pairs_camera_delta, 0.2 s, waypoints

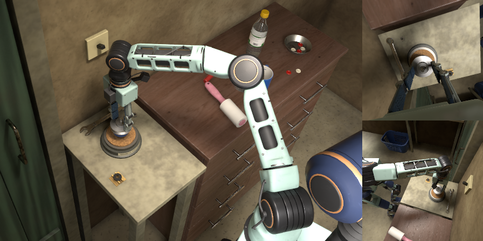R -196 -4 1437, -10 62 78, 69 61 -40, 54. Camera 2141, 10 -62 -78

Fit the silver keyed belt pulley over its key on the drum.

position x=+2 y=-7 z=-11 rotation rx=+0.2 ry=-0.7 rz=-0.1
